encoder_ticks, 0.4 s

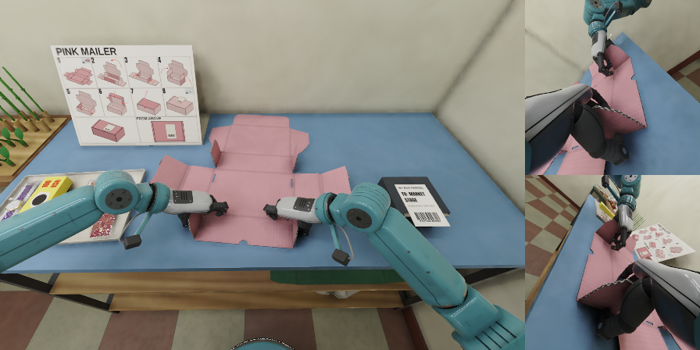R joints 27 27 -35 120 44 -68 -18, 440 -56 5, 13 13 -98, 43 89 17, 30, tips 16 16 107, 16 77 108, 6 44 74. L joints 48 54 -57 114 77 -45 -31, 454 139 5, 11 -15 -98, -29 94 -17, 30, tips 15 -16 107, 16 -77 108, 6 -44 74. Torso joints 214. Base. Head 0 50. Camera 185 0 503, 64 0 -76, 0 -100 0
2359,2353,1653,3412,2553,1275,1842,30,16,16,107,16,77,108,6,44,74,2591,2662,1403,3341,2925,1535,1693,30,15,-16,107,16,-77,108,6,-44,74,214,0,0,2048,2048,2616

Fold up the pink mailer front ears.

2359,2429,1688,3397,2684,1303,1746,26,17,19,106,16,77,108,7,42,75,2562,2613,1397,3408,2730,1522,1903,26,18,-19,105,16,-77,108,6,-42,75,214,0,0,2048,2049,2615
